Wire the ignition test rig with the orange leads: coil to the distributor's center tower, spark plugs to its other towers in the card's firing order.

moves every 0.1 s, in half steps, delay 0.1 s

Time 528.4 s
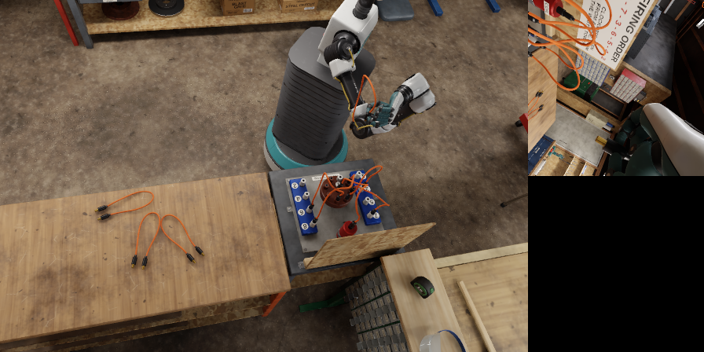C562 R626774457401515496504500400002t517535605i518560607m507545562r490543555l478542551e652836489

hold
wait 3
R511510498
R524524490
R539538484
R545544479501502498500
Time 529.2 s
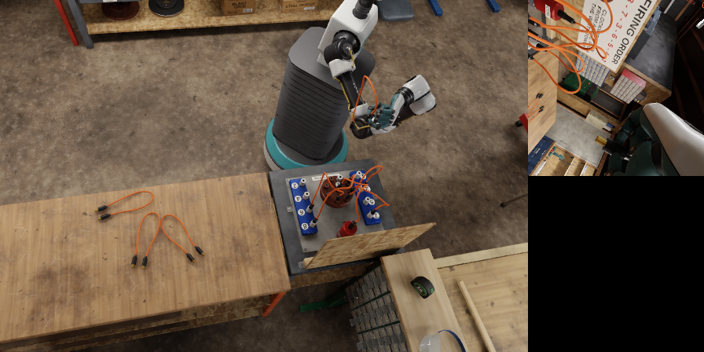C562 R628777456401515496504500400002t517535605i518560607m507545562r490543555l478542551e652838491

R548548478
R547548477
R547548477
R548548478
R548548478501500498500
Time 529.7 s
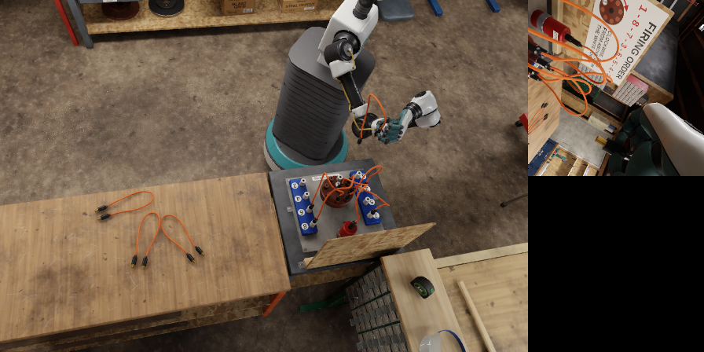C562 R642791449401516497503500400002t517535605i518560607m507545562r490543555l478542551e656846497

R547548477
R547548477501502498500
R547548477
R548548478
R545546479
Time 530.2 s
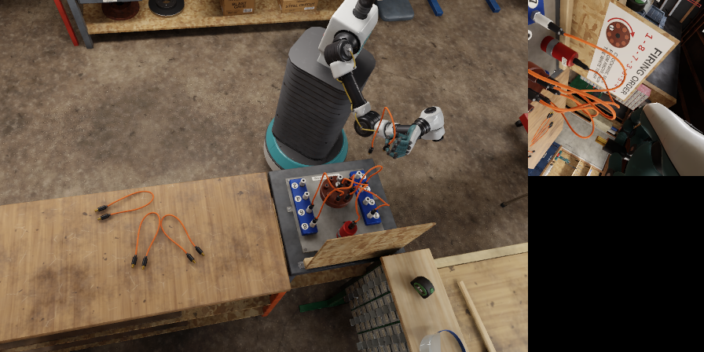C562 R653804442401516498502501400002t517535605i518560607m507545562r490543555l478542551e660848501

R545548479501500498500
R547548477
R548548478
R544550480500500497500
R529556487
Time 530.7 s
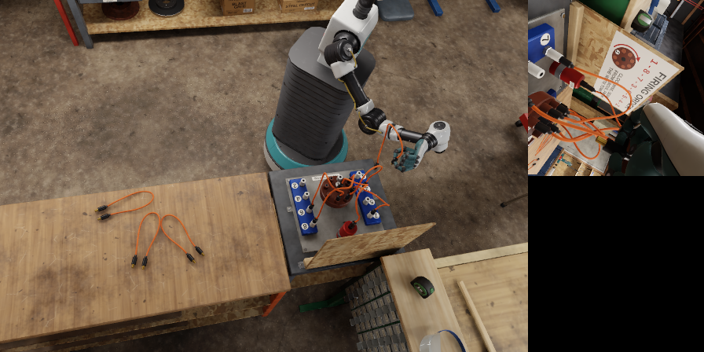C562 R666817436401517499501502400002t517535605i518560607m507545562r490543555l478542551e665847505

R516564495
R506568499500500500500
R500570500
R497570500
R492566497
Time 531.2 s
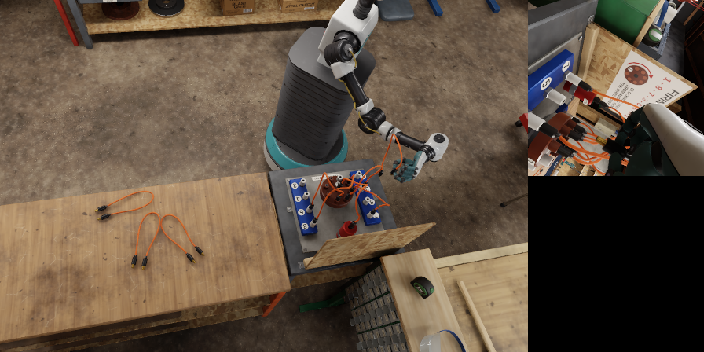C562 R670835433402517499501502400002t517535605i518560607m507545562r490543555l478542551e665851508

R470550476
R445530453
R425512433
R423508429
R438512442
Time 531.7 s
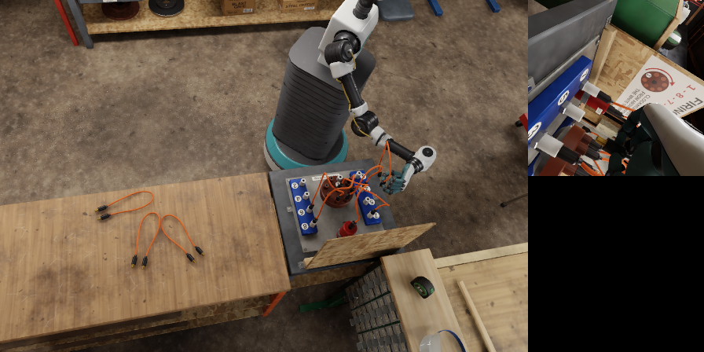C562 R661847424402517499501502400002t517535605i518560607m507545562r490543555l478542551e657854504

R460518466
R481520486
R494516498
R500510503
hold
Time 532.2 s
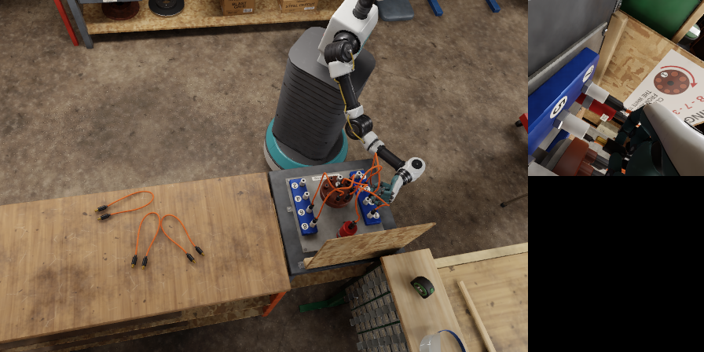C562 R651852415402518499501502400002t517535605i518560607m507545562r490543555l478542551e651854500

hold
hold
hold
Rt504525485i509468468
hold
hold
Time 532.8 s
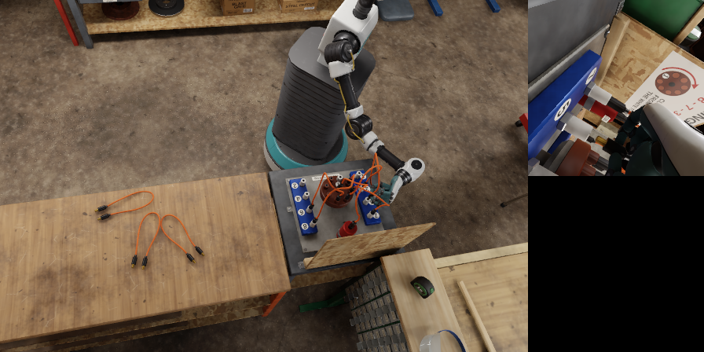C562 R651853415402518499501502400002t517535606i518560607m507545562r490543555l478542551e651854500

R498500503
R498504503
R498506503498500499500
R498506503
R499508504
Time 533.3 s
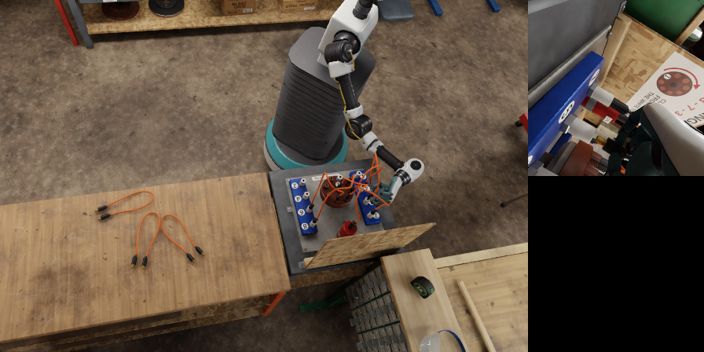C562 R651854415402518499501501400002t518535606i518560607m507545562r490543555l478542551e650854501

R499508504
R499508504
R499506502
hold
hold
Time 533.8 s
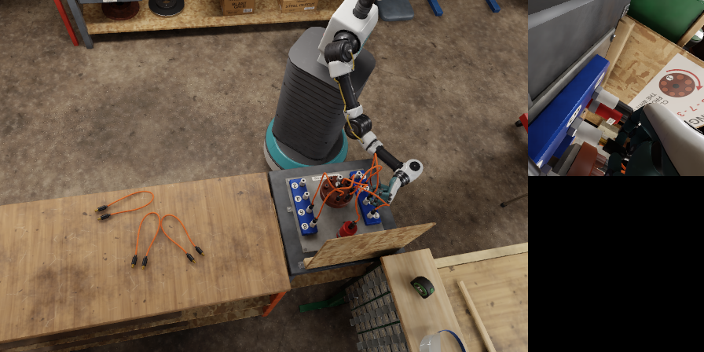C562 R651856415402518499501501400002t517535606i518560607m507545562r490543555l478542551e650855501

hold
hold
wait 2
R498506503
R498512503503500500500
R499516502
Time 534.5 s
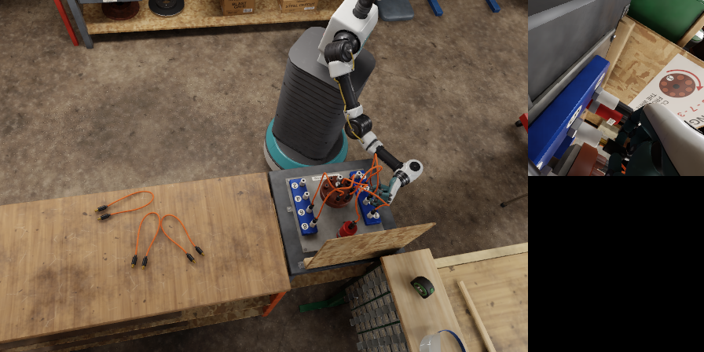C562 R651857415402518499501501400002t517535605i518560607m507545562r490543555l478542551e650855501

R499512502503500500500
R499510502
hold
hold
hold
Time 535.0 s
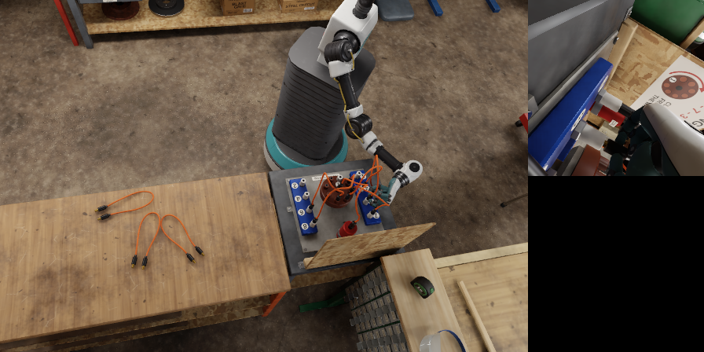C562 R651858415402519499501502400002t516535605i518560607m507545562r490543555l478542551e651854501

hold
hold
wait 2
R498514506
R498520506
R498524506504500501500
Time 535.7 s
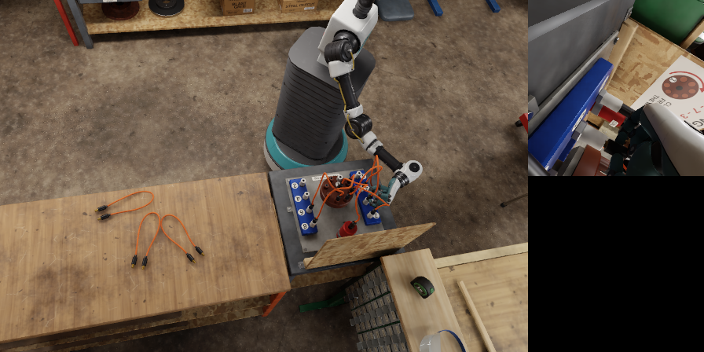C562 R651859415402519499501501400002t514536605i518561607m507545562r490543555l478542551e650855501

R499524504t508527479i508468475
R499522504
hold
hold
hold
R498526506
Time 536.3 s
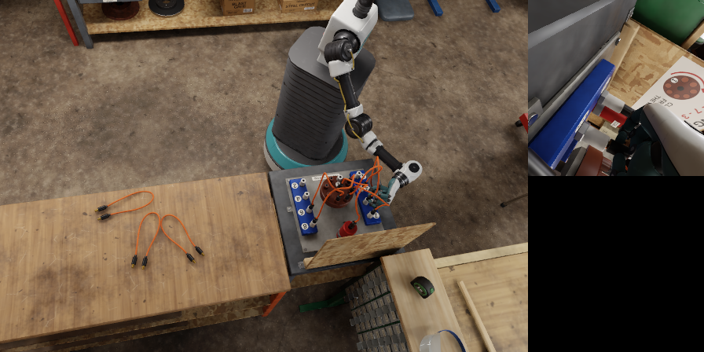C562 R651859415402520499501502400001t513537605i518562608m507545562r490543555l478542551e651854501

R498530506506498502500
R498534506
R496536505
hold
hold
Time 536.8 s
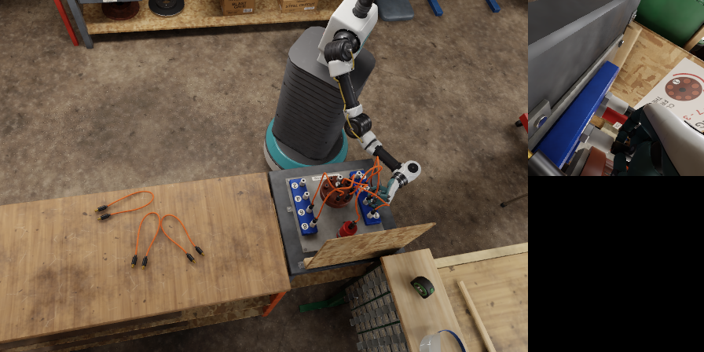C562 R651862415402520499502502400001t513537604i518562608m507545562r490543555l478542551e650856502

hold
R498510503503500500500
R500502503
R499494504499500502500
R498486506
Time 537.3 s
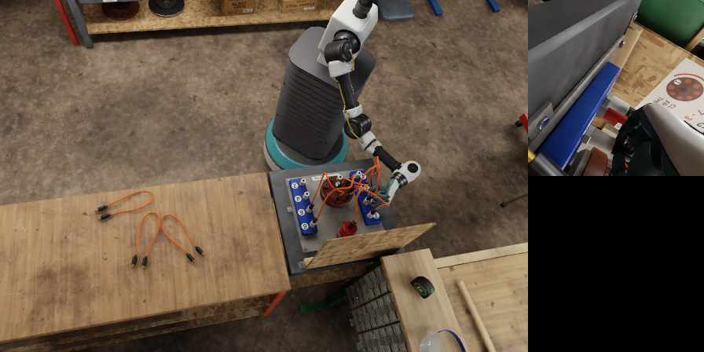C562 R651861415402521499502502400001t514537605i518561608m507545562r490543555l478542551e650856502

R498484506
hold
hold
hold
hold
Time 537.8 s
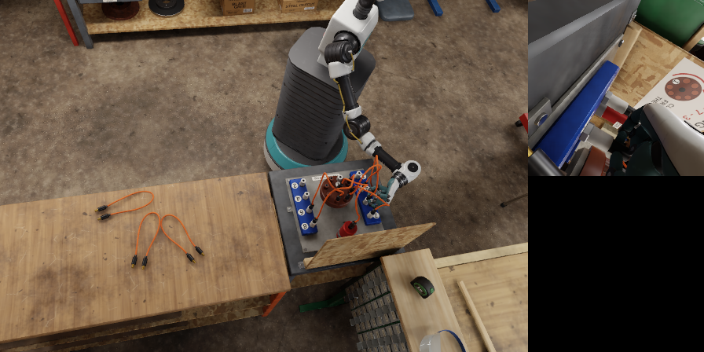C562 R651861416402520498502502400001t517537605i518561608m507545562r490543555l478542551e649857502

hold
R499488504
hold
R499488504
hold
Rt502526479
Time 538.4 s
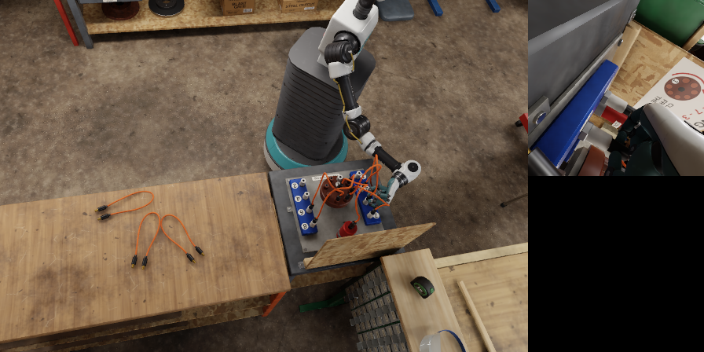C562 R651860416402519498502502400001t519537605i518561607m507545562r490543555l478542551e649857502

hold
hold
R499498502
R499506502501500498500
R500512500
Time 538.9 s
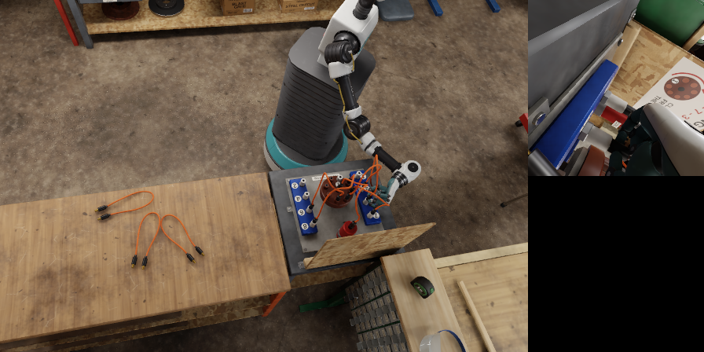C562 R651860416402519498502502400001t517537605i518561608m507545562r490543555l478542551e649856502

R500514500
R500514500
hold
hold
R499504502t504520485i506473482
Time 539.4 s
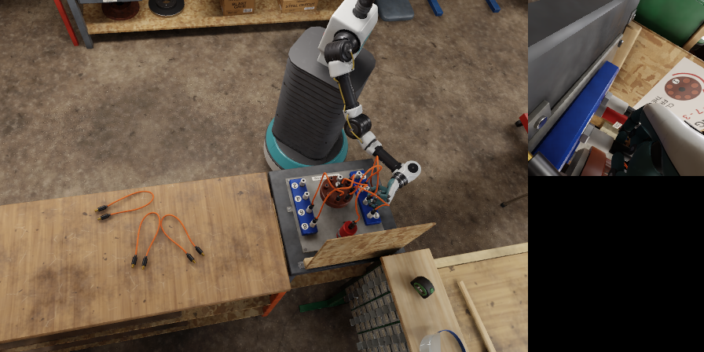C562 R651861415402520498502501400001t514537605i518562608m507545562r490543555l478542551e650856502

R498498503500500500500t501508496i502489496
R498496503t500499500i500501500
R498496506t500498500i500504500
R496492505t500496499i499505499
R495488504t501492502i499505499m500499505r500498504l500498504
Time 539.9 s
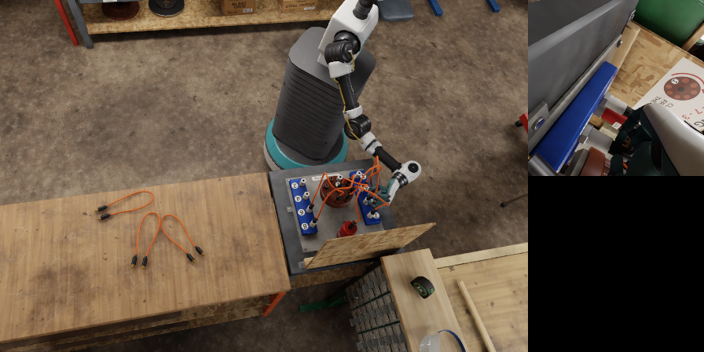C562 R651860415402520498502501400005t515534605i518564608m507545562r490543555l478542551e650856502

R496482505499500502500t502492503m500498507r500499503l500499503
R496480505t502496501i500500501m500499508r500498507l501498506
R498478503500500503500i500499500m499500506r500499504l501500503
R496476502500500503500t501501499m499500505l500500503
R498478503499500502500m500500503r500500502l500500502
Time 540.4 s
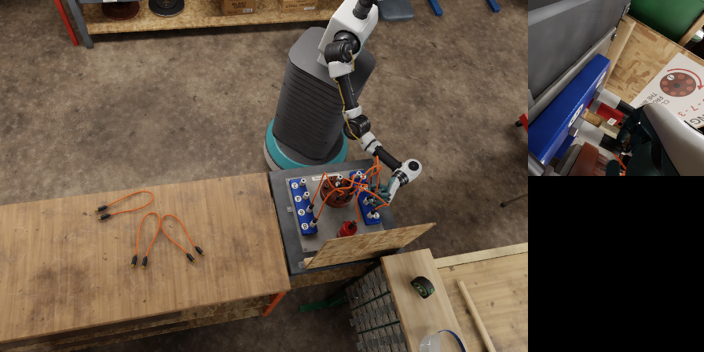C562 R650856415402518498502501400013t517527606i517567608m506544572r490540562l478540557e649856501

R498484503r500500502
R498488503499500502500r500500502
Rm500500501r500500502l501500501
Rm500500502r500500502
hold
Rl500499501
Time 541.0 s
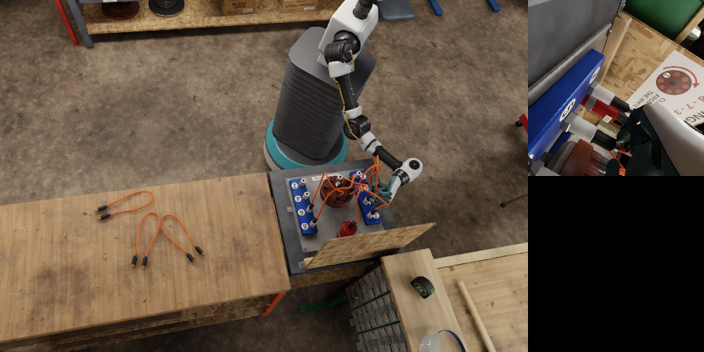C562 R650854415402517498502500400012t517528606i517567607m507543574r490540566l479540559e649855501

Rt500505500i500495500m500501500
hold
hold
Ri500495500
Rt500501500
Rt500501500i500495500
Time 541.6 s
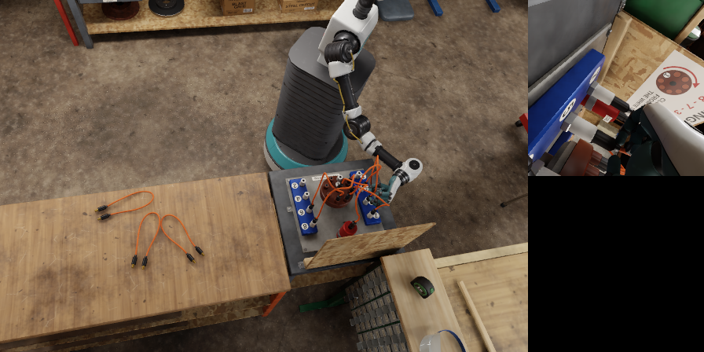C562 R650854415402517498502500400005t517533606i518561608m507544573r490540566l478539560e649855501

Rt500503500i500499500
Rt500503500i500501500
R498498503t500503500i500501500
R499504502501500498500t500503500
R500510500503500500500t500503500
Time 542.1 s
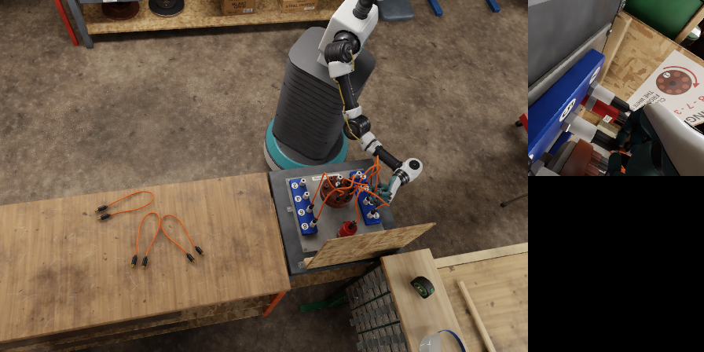C562 R650854415402517498502500400001t517536606i518560608m507544573r490540566l478539560e649855501

R500510500503500500500
R499508502503500500500t501504497i501493497
R499506502t504516488i504482488m500500498r500500497l501501498
Rt506526479i507473479m500500497
Rt507528476i507472476m500500497r500500497l501500497
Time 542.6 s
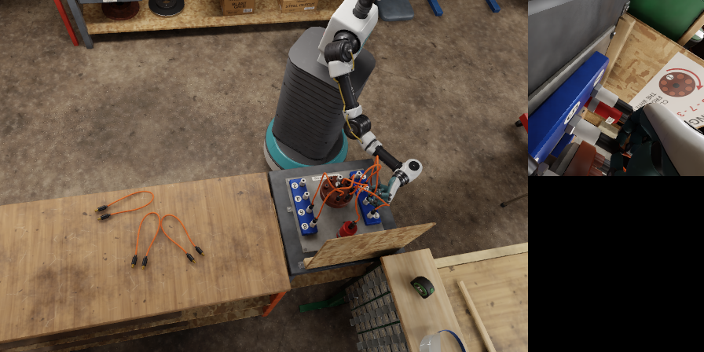C562 R650855415402518499502501400000t516538605i518558608m507544573r490540565l479539559e649855501

Rt507528478i507474478m500500497r500500497l501500498
Rm500500497r500500497l500500498
Rt506526480i506474479m500500497r500500497l500500498
Rm500500497r500500497l500500498
hold
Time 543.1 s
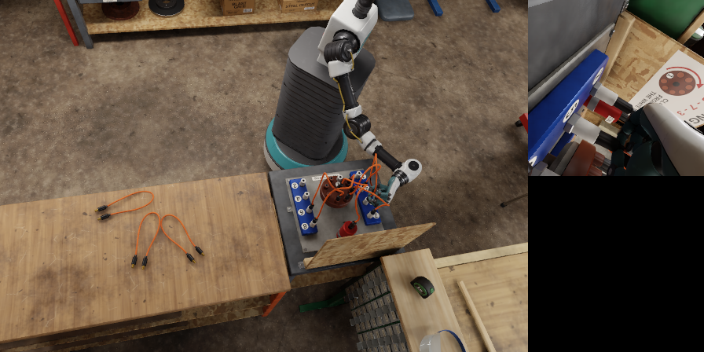C562 R649855415402518499502501400000t517541603i519556606m507546569r490540561l479540555e649855501

R503510502t506526479i507473478m500500497r500501497l500501498
R505518504504500501500
R505526504506500499500
R506532502m500500498r500501499l500501498
R504538501507498500500
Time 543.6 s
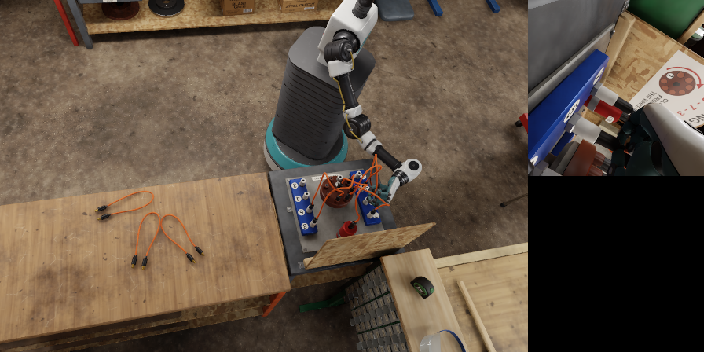C562 R649855415402518499501501400000t517542603i519557607m507546566r490541557l478541553e649855501

R507542500509498501500
R506544499i507472477m500499498r499501499
R504544501510500503500
R504504495502500501500
hold
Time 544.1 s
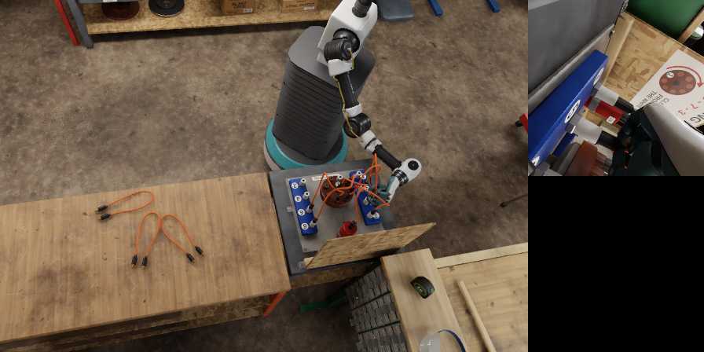C562 R649856415402519499502501400000t516543603i519557607m507546563r490542556l478541551e649855500

Rt507526479i507474478r500501499
Rt507527477i506474477
Rt508528476i507474476
Rt508528475i507473475
Rt508527475i507473475
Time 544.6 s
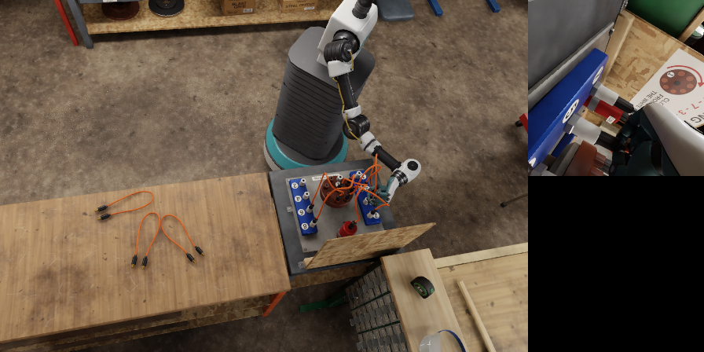C562 R649855415402519498502501400000t516544605i519553608m507545562r490543556l478541551e648855500

Rt506518485i505482485m500499503r500499502l500499501
Rt503500497i501499496m500499504r500498506l501499503
Rt502485502i499512500m499499510r501496507l501498507
Rt502482503i498514500m499499508r500498508
Rt502483502i498513500m499500509r500499506
Rt502489500i499508500m500500505r500501505l500500502
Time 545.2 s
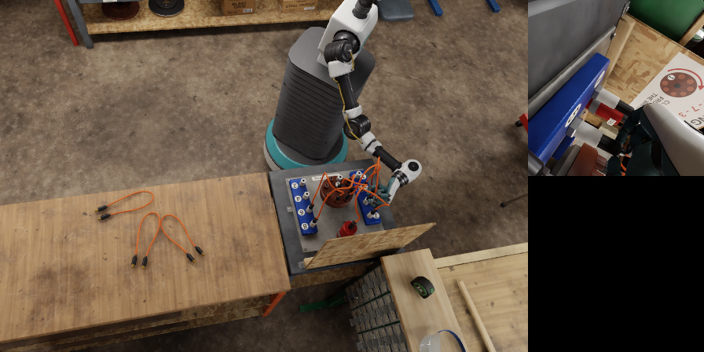C562 R650857414402519498502501400012t517527608i518565607m506543572r490540565l479539558e649855501

R498494503t500499498r500501502l500500502
Rt499503499r500501500
Rt499505499r500500499
Ri500501501
Ri499500501
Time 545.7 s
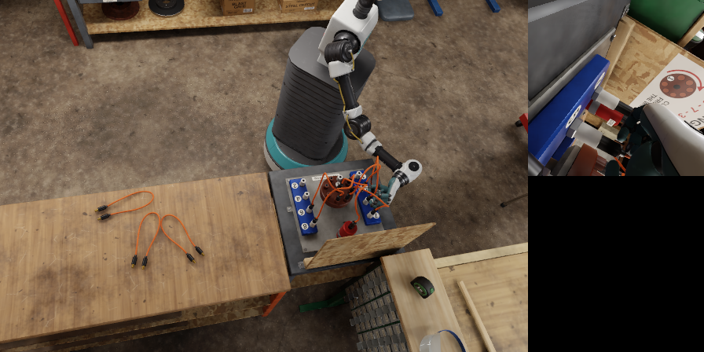C562 R650856414402519498502501400014t517527606i517569607m506543574r490540567l479539560e649855501

Rm500501500
R500500503i500499500
R504506505499502502500i500498500
R507510508
R507508508499500504500
R504502505
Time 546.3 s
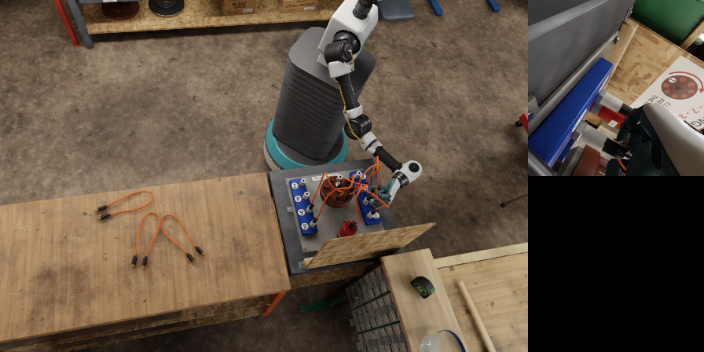C562 R651858415402518499502501400012t517528606i517567608m506544574r490540566l479539560e650855501

hold
hold
R498494503i500498499
R495490504498500499500t501504500i501494500
R491486506
R491488506498500499500i500495500
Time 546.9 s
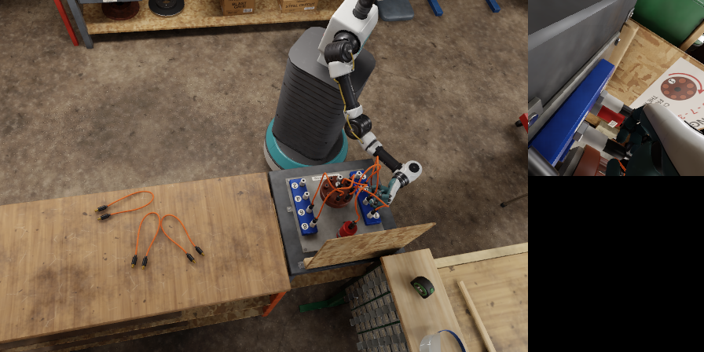C562 R651859415401517498502500400011t517529606i517565608m506544574r490540566l479539560e650855502

Rt500502500i500500499
hold
Rt499498500i500498499
Rt501510495i502486494m500500498r500500498l500500499
Rt503522486i505476485m500500497r500500497l501500497
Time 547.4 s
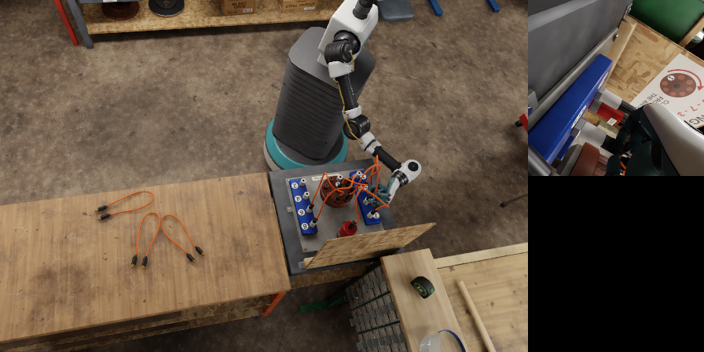C562 R650858415402517498502500400004t517533606i518561607m506544574r490540566l479539559e649856502

Rt505530479i507471477m500500497r500500497
Rm500500497r500500497l501501497
Rm500500497r500500497
Rt504528480i507472478m500500497r500500497l500500498
Rm500500497r500500497l500500498
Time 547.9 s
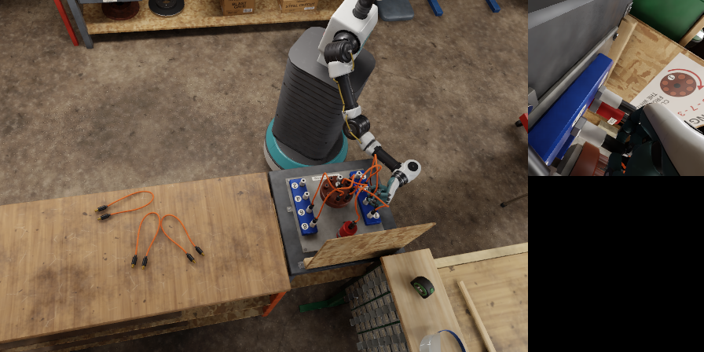C562 R650857415402517498502500400001t518536605i518560607m506544569r490540562l479540556e649856502

R499496502m500500497l500500498
R497494500t504527479i507470477m500500497r500501497l500501498
R499488502498502499500
R498486503m500500497l500501498
Rm500501498r499501498
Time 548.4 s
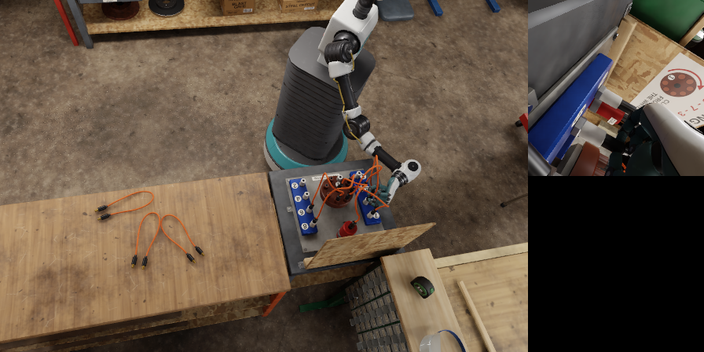C562 R650857415402518498502500400000t518537605i518560607m506544565r490541558l479541553e649856501

R499488504497500500500
R499488504
Rt504527479r500502499l500501499
Rt504527480r500501500
R500490503t503522487i505474483m500500501r500500501l500500501
R500494503t501508496i502489494m500499505r500497503l500500503
